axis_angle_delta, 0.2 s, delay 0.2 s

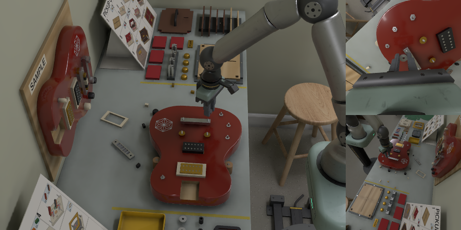R 462 -195 114, 0 -1 -100, 47 88 -1, 20. Base. Camera 458 931 1207, 8 -70 -70, -100 -10 -2

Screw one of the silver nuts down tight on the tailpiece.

position: 0.2 1.1 -0.9; rotation: 0.07 -0.04 1.00 6.8; gripper: 0.0
base: 0.0 0.0 0.0
